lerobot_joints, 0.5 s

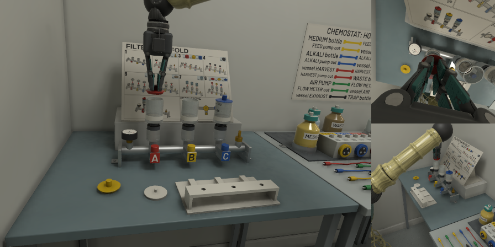R joints 127 28 47 88 125 71 -109, 827 -152 259, 0 0 -100, -49 -87 0, 11. Torso joints 616. Camera 227 265 362, 70 -65 -29, -66 -75 8
{"j1.pos": 126.7, "j2.pos": 27.6, "j3.pos": 47.3, "j4.pos": 88.0, "j5.pos": 124.9, "j6.pos": 71.1, "j7.pos": -108.7, "grip.pos": 10, "t1.pos": 615.5}

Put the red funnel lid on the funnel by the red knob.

{"j1.pos": 126.6, "j2.pos": 27.7, "j3.pos": 47.3, "j4.pos": 88.6, "j5.pos": 124.6, "j6.pos": 70.6, "j7.pos": -108.2, "grip.pos": 7, "t1.pos": 615.5}
